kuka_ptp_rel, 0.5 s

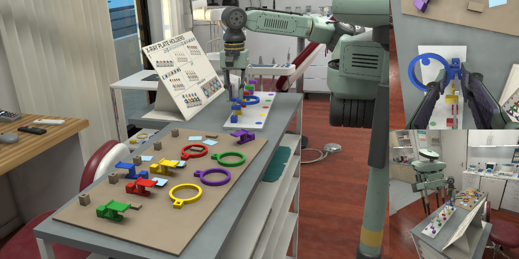R joints 66 106 -69 114 114 -100 116, 634 -37 109, 1 1 -100, 89 46 2, 25. Torso joints 616. Base. Camera -137 894 468, 67 -64 -37, -71 -70 -7

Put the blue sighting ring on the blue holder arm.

PTP_REL {A1 0.31, A2 -0.23, A3 -1.69, A4 0.98, A5 -0.85, A6 1.68, A7 -0.04}
GRIP(16.3)
